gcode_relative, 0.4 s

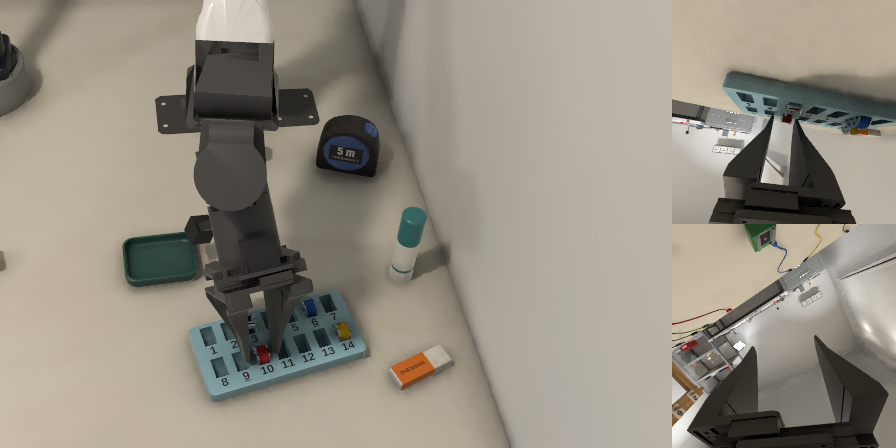R 256 -314 123, 98 4 -20, 3 94 33, 75. L 426 276 28, 70 13 -71, -18 98 0, 26. Camera 878 194 733, -63 20 -75, 19 98 9

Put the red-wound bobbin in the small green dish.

T2 G91 G1 X0.7 Y0.6 Z0.0 A0.2 B0.0 C0.1 S9.3
